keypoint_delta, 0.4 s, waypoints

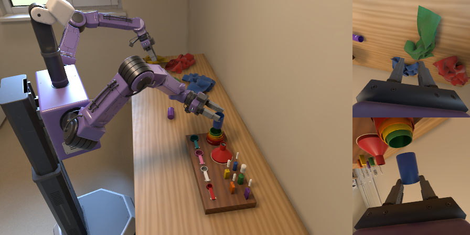R 180 661 879, 86 32 -39, 44 -8 89, 44. L -138 666 1456, 40 91 -14, 1 15 99, 37. Base. Camera 844, 0 61 79, 100 0 0

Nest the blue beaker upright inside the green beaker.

R489521497518479517501490503 L500500500 B500500500
